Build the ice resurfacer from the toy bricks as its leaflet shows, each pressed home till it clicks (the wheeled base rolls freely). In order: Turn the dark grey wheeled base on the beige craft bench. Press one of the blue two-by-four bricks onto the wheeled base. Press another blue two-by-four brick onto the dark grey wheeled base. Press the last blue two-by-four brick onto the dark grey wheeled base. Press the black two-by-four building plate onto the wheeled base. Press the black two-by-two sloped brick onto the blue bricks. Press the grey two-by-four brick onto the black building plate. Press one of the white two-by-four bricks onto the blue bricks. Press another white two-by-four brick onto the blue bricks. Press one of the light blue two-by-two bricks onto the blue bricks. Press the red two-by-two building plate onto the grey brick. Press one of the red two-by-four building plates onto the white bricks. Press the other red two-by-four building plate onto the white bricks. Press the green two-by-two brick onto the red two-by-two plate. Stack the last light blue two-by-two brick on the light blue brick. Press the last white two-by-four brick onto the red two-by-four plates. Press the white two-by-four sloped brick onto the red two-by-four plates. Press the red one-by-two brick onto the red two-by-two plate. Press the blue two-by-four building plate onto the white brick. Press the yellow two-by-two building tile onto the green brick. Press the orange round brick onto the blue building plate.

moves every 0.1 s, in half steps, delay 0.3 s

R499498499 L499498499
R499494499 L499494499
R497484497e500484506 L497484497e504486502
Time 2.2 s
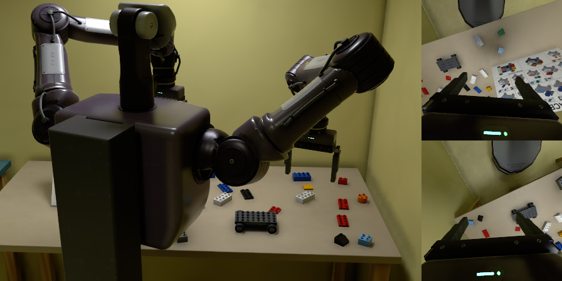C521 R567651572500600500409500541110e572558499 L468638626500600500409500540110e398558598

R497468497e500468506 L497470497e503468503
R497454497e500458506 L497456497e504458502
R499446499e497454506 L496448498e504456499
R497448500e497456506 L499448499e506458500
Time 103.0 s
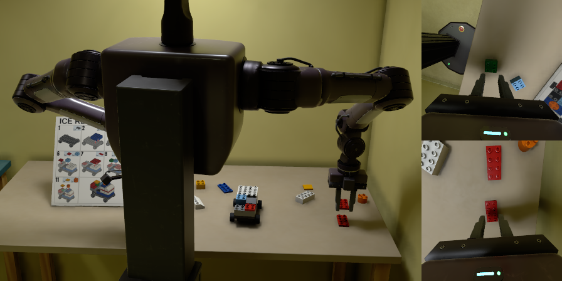C521 R606703622500600500599500489030e609589562 L447703601502600500477500597029e377606612

L499500499
hold
hold
hold
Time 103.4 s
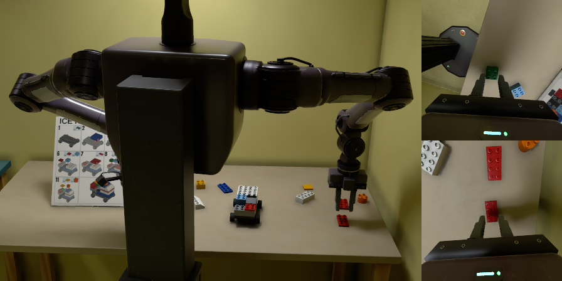C521 R606703622500600500599500489030e609589562 L445703600500600500475500597029e376606611

R497496497
L501500499
hold
L499500499
hold
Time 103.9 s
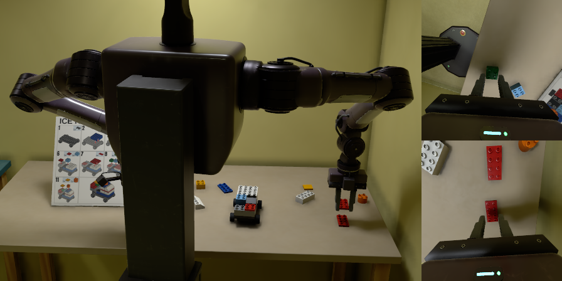C521 R606703621500600500599500489030e609589562 L445703600500600500475500597029e376606611

hold
R499520499
R499540499
R499542499
R500532500
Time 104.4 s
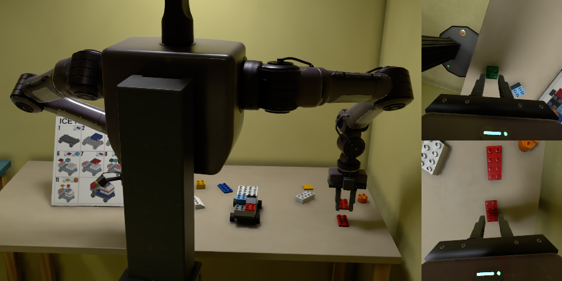C521 R606704622500600500599500489030e609589562 L445703600500600500475500597029e376606611

R499516499501500499500
hold
hold
R499498499500500500470
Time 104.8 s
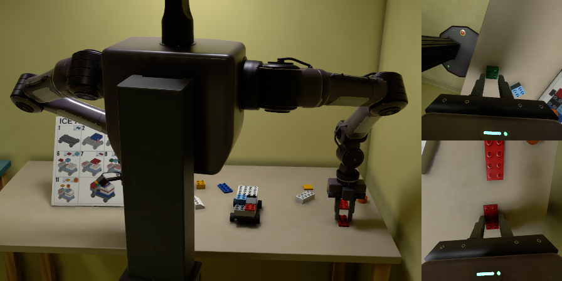C521 R606712622500600500599500489030e607593565 L445703600500600500475500597029e376606611

hold
hold
hold
hold
hold
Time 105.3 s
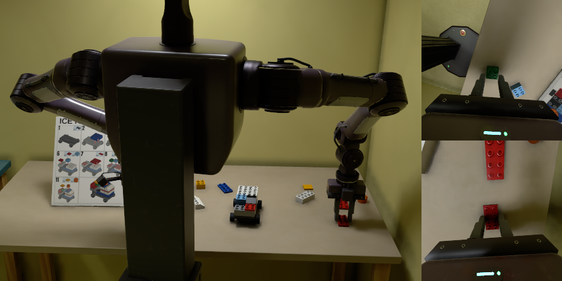C521 R606712622500600500599500489030e607593565 L445703600500600500475500597029e376606611

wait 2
R490478501
R476458503
R446460512
R418470520500502500500
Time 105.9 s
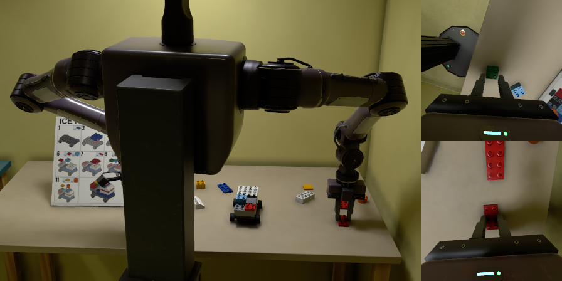C521 R605712622500600500599500489025e607593565 L445703600500600500475500597029e376606611

R405472524
R404472525500502500500e481494544
R405474524
R405474524500502500500
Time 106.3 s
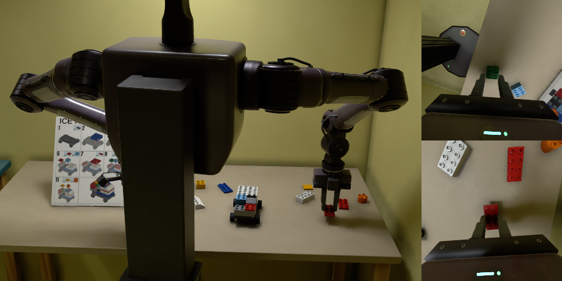C521 R592704625500600500599500488025e607591566 L445703600500600500475500597029e376606611

R406474521
R404474523
R405474524500502500500
R405474524
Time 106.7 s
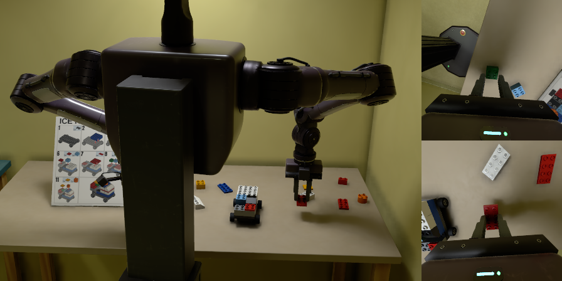C521 R571698631500600500599500487025e603590575 L445703600500600500475500597029e376606611

R405474524500502500500
R410476523e446496557
R426482516500502500500
R449490512
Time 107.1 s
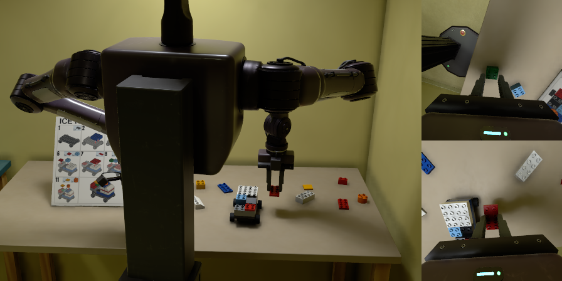C521 R553693636500600500599500486025e595591586 L445703600500600500475500597029e376606611

R474496505
hold
R503498497
hold
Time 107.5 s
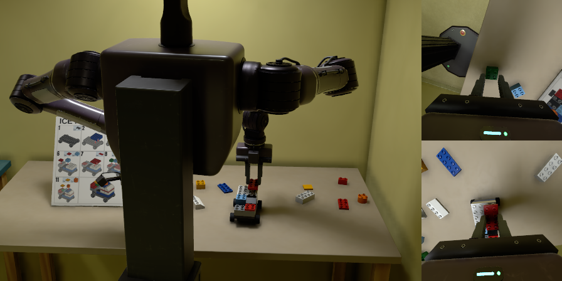C521 R535690641501600500599499485025e586590595 L445703600500600500475500597029e376606611

hold
hold
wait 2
R504500499
hold
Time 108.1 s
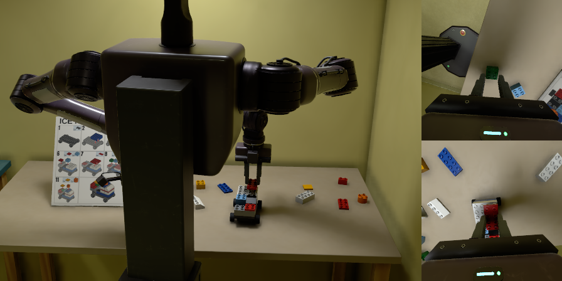C521 R535690641500600500599500485025e585590596 L445703600500600500475500597029e376606611

hold
hold
R499510496
R499518496
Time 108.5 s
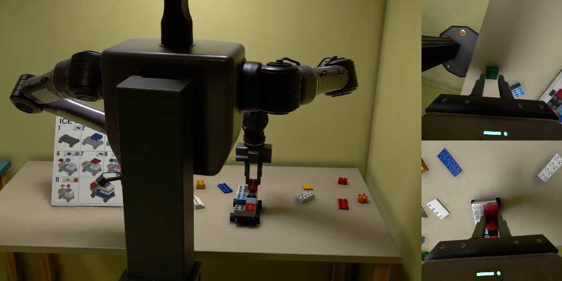C521 R536690641500600500599500485025e585590596 L445703600500600500475500597029e376606611

R497516497
R499510499
R500506497
R503502497
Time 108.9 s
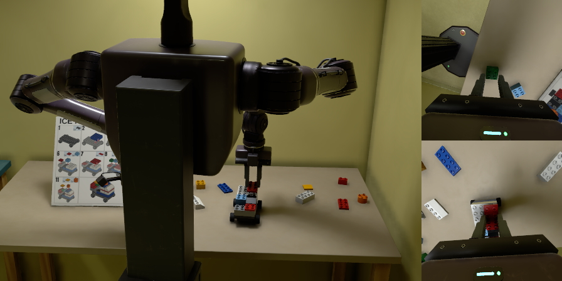C521 R536692641501600500599499485025e585592596 L445703600500600500475500597029e376606611

R504500496
R504502496
R503510497
R501518499
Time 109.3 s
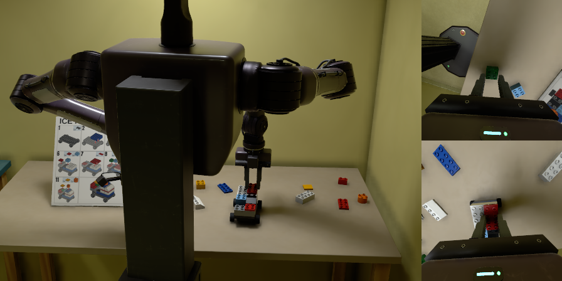C521 R536694641500600500599500485025e585592596 L445703600500600500475500597029e376606611

R502524496
R500530494
R500526494
R500524492
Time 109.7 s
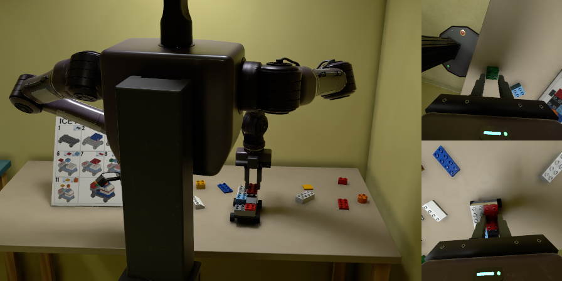C521 R536694641501600501599500485025e585593596 L445703599500600500475500597029e376606611

R500514492
R502502493
R500500494
hold
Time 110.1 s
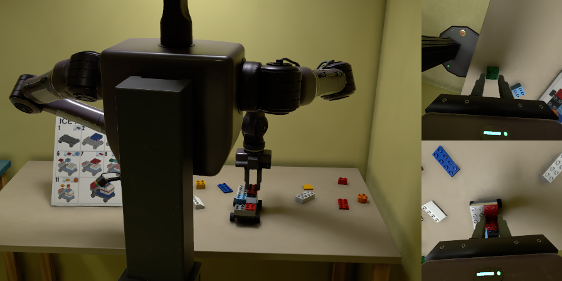C521 R536695641501600501599500485025e584593596 L445703600500600500475500597029e376606611

hold
hold
hold
hold
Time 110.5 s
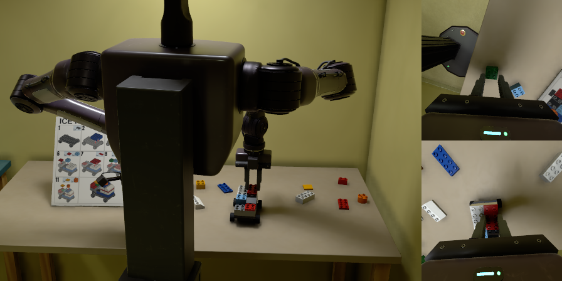C521 R536695641500600501599500485025e585593596 L445703600500600500475500597029e376607611

hold
R501498499500500500510
hold
hold
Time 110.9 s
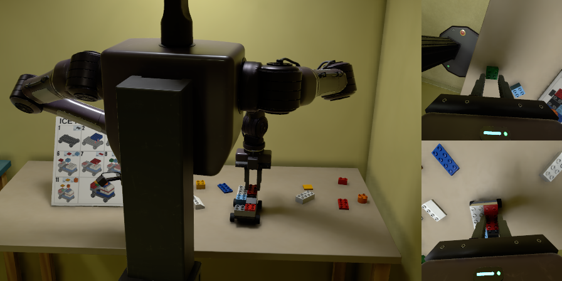C521 R536695641500600500599500485025e585593596 L445703600500600500475500597029e376606611

hold
R500498497
hold
hold
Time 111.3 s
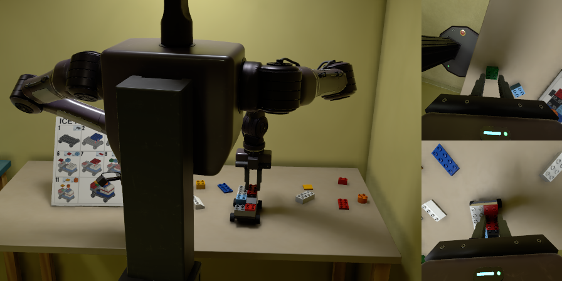C521 R536695641500600500599500485025e585593596 L445703600500600500475500597029e376606611

R500494497
R503474497
R511456501500504500527
R544466503500526500500
R579488506500548500500
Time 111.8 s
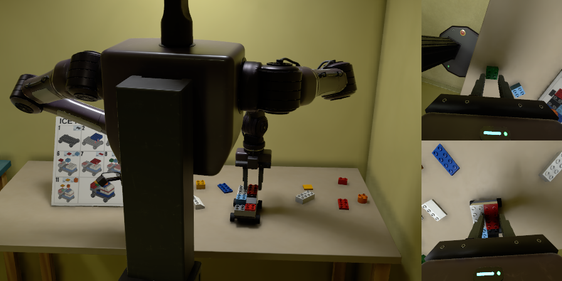C521 R536694640500600500599500485035e585593596 L445703600500600500475500597029e376606611

R601508510500560500500
R610520511499562501500
R609524509500562500500
R609524509501564499500e520506474
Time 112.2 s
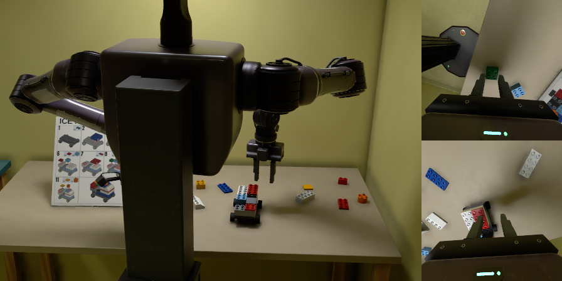C521 R548688642501600500592499461047e590590591 L445703600500600500475500597029e376606611

R607524510500564500500
R607524510500564500500
R609524509501564499500
R607524510501562499500
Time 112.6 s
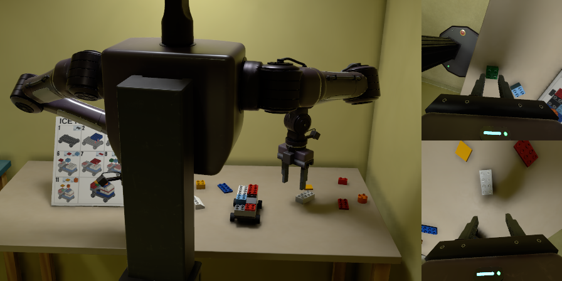C521 R572694645500600500562500422062e597592584 L445703600500600500475500597029e376606611

R606524509500562500500
R599520510500560500500
R579516509501548499500
R556512505501532499500
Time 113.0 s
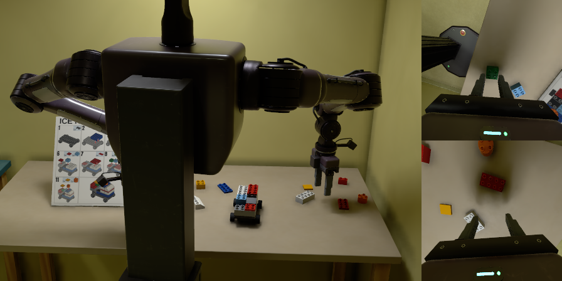C521 R596700647500600499518499402062e598596581 L445703600500600500475500597029e376606611

R528504501501516499500
hold
R499498496499500499500
hold
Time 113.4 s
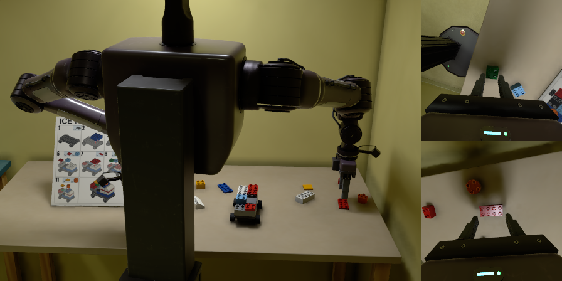C521 R612703649499600500486500401062e593600585 L445703600500600500475500597029e376606611

R496498498500500500500
R499500499
R497518497
R494536497501500499500
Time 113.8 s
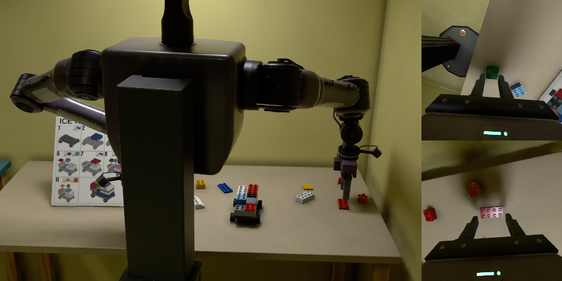C521 R613703649500600499485499401062e592601586 L445703600500600500475500597029e376606611

R496540498
R499530499
R497514497
hold
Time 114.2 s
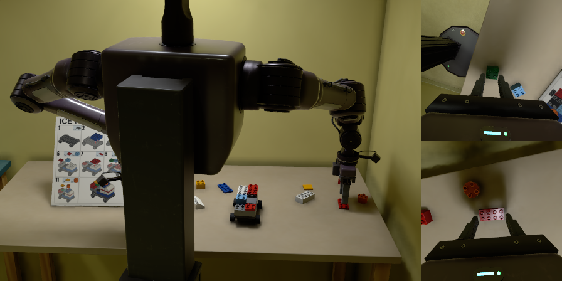C521 R612708649500600500485500401062e590603587 L445703600500600500475500597029e376606611

R499498496
R499498496500500500482
hold
hold
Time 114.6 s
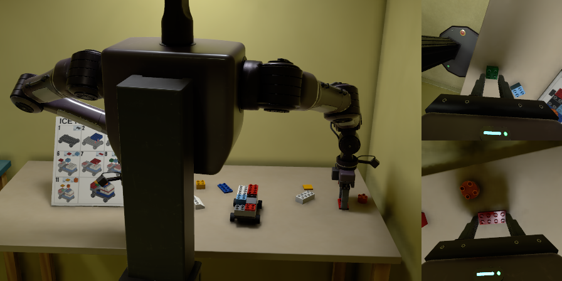C521 R612712650500600500485500401062e587606589 L445703600500600500475500597029e376606611

hold
hold
hold
hold
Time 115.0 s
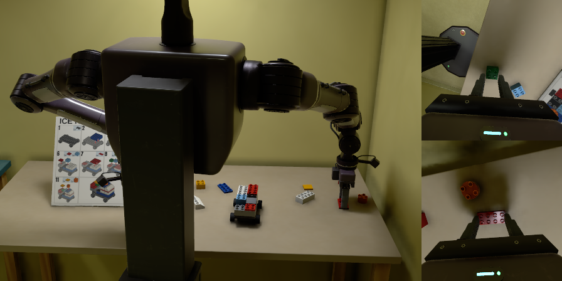C521 R612712650500600500485500401057e586606590 L445703600500600500475500597029e376606611

hold
R486478494
R469460493
R441458492
R411466489
R399470490e516484482
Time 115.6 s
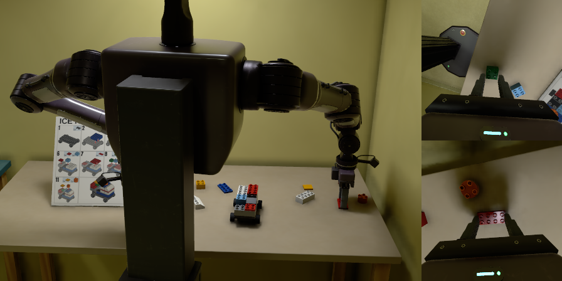C521 R611711650500600500485500401057e589605588 L445703600500600500475500597029e376606611

R396472490e506488497
R396472490e498494504
R397472491e492498510
R399474490e488500514
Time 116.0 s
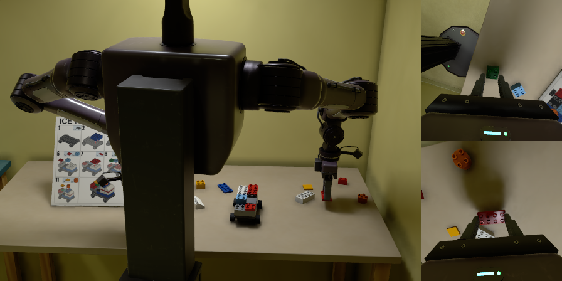C521 R594703648500600500485500401057e596600581 L445703600500600500475500597029e376606611

R397474488e482502522
R397474488
R399474490
R399472490e468486540
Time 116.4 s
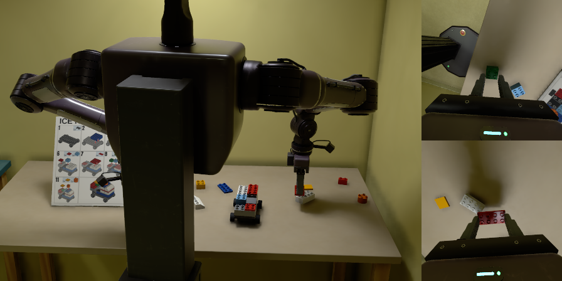C521 R572697646500600500485500401057e596599582 L445703600500600500475500597029e376606611

R397472491e462470548
R399472490e457462550
R403478489500502500500e453470546
R430496491e457494533
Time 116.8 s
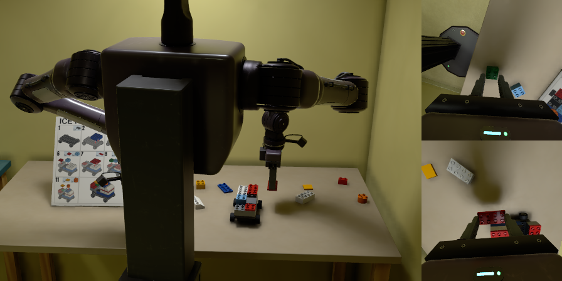C521 R549692644500600500485500401057e591599589 L445703600500600500475500597029e376606611

R459514494e472512517
R483514496e487512506
Re494504503
hold
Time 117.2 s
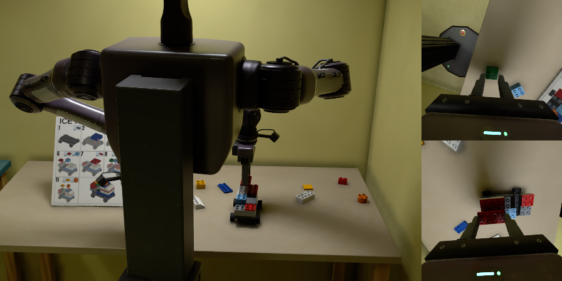C521 R529688643501600500484500401057e581593598 L445703600500600500475500597029e376606611

hold
hold
R500498497
hold
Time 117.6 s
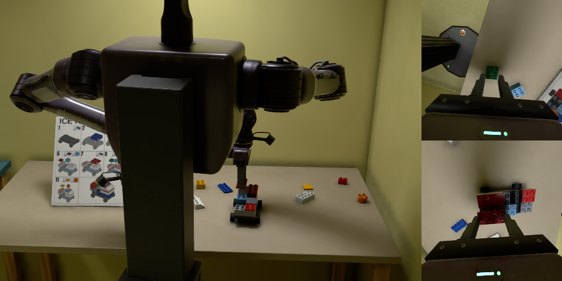C521 R527690642500600500484500401057e580595599 L445703600500600500475500597029e376606611

hold
R503506497501498501500 L501512499
R504514496 L500526500501502499500
R506514495 L500528497
R503510497500500500500 L500522497500500500471
R501508499 L501510499
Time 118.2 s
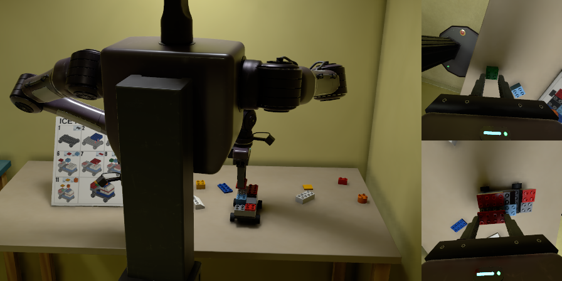C521 R527690642500600500485500401057e580595599 L445705600500600500475500597029e376606611

R503506497
R503504497
R503502497
R503502497
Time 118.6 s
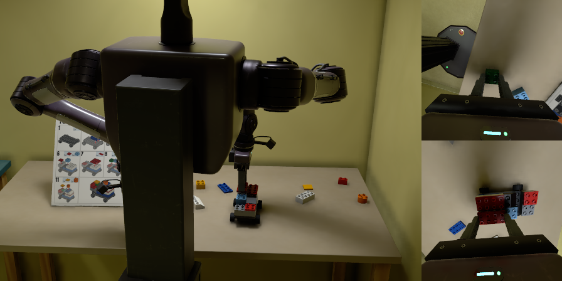C521 R527693642500600500485500401057e580596598 L445709600500600500476500597029e377608610

R504504496
R504510496
R503518497
R502526496
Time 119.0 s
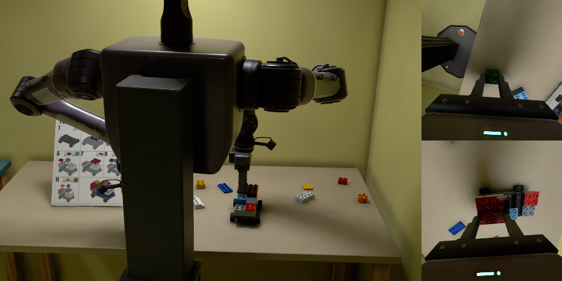C521 R528694642500600500485500401057e580596598 L445709600500600500476500597029e377608610

R500530494
R500526494
hold
R500514494
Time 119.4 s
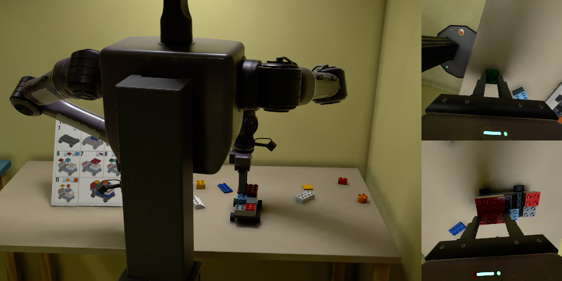C521 R528695642500600501485501401057e580597598 L445709600500600500476500597025e377608610

R500504494
R502500496
hold
hold
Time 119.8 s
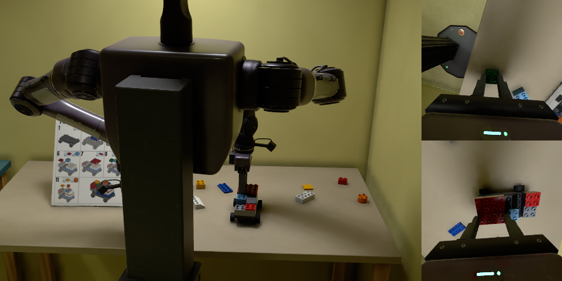C521 R528695642500600500485500401057e580597598 L445709600500600500476500597025e377608610

hold
hold
hold
R500500497500500500510
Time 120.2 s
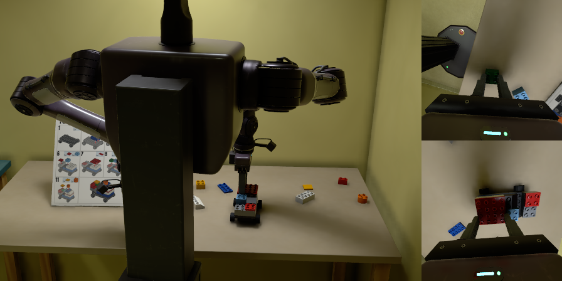C521 R528695642500600500485500401057e580597598 L445709600500600500476500597025e377608610

R500498497
hold
hold
hold
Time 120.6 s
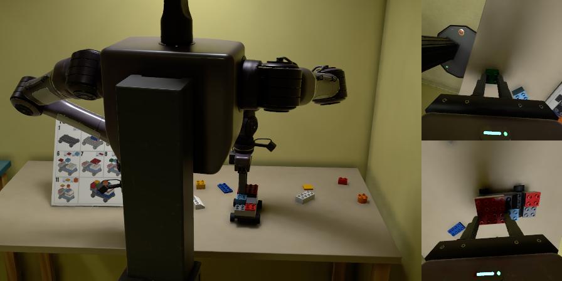C521 R528695642500600500485500401057e580597598 L445709600500600500476500597025e377608610

R501496499500500500460 L501498499
R504478499500500500460 L513480502500502500500
R506462500500498506460 L531462504500504500500
R508466503503490533500e556486460 L563464513501510501500
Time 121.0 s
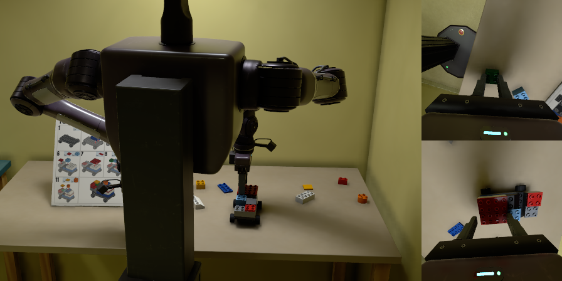C521 R528695642500600500485500401067e580597598 L445709600500600500476500597025e377608610

R513476505506482563460e585500425 L591474520501514501500e597524568
R520484504507480575462e577516419 L608476523500514500500e620502578
R518488505505480574500 L608478523500514500500e627476576
R513506505503486548500 L602480523500516500500e630458565
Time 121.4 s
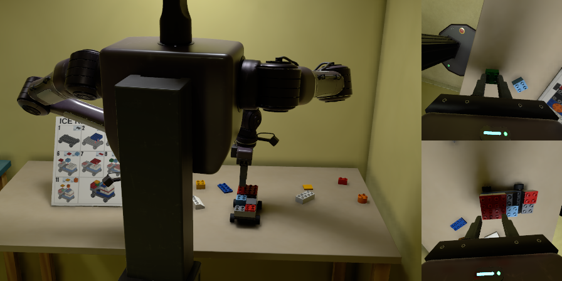C521 R528689643490599501488499401038e586595594 L452703602501600500480500598025e383610616

R507522502500494521500 L599478523500516500500e625450551
R499524499 L598478524500514500500e615460531
R497516497 L599478523500514500500e608462518
R499514496 L601478522501514499500e603468506
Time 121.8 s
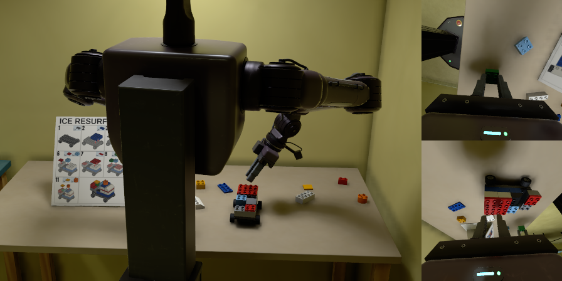C521 R532687644445583499502500400015e597598581 L476699607500600500491500600025e410606632

R500514497 L604478522501516499500e592478497
L602478523499516499500
L597480523499514499500
L580486519501512499500
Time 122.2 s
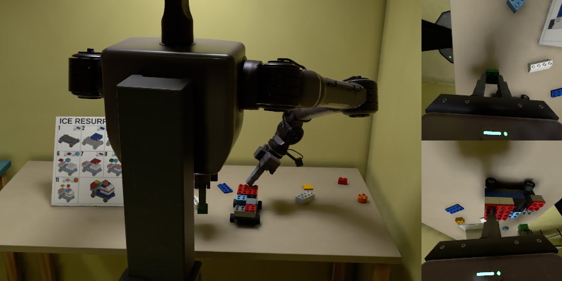C521 R532692644443582498503500400000e596600581 L498694613499600500502500600025e435597636

L559492514501508499500
L528496507
L506498500
hold
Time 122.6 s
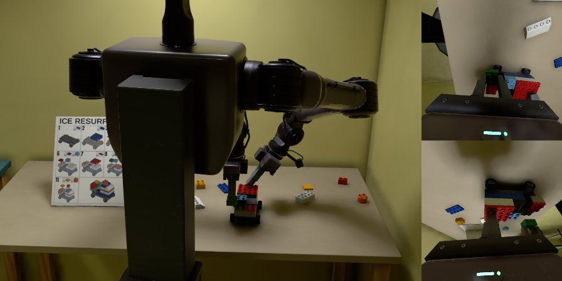C521 R532692644442582498503500400000e596601582 L520690618499600500513500599025e453595633

hold
hold
L496506496500502500500
L496512493
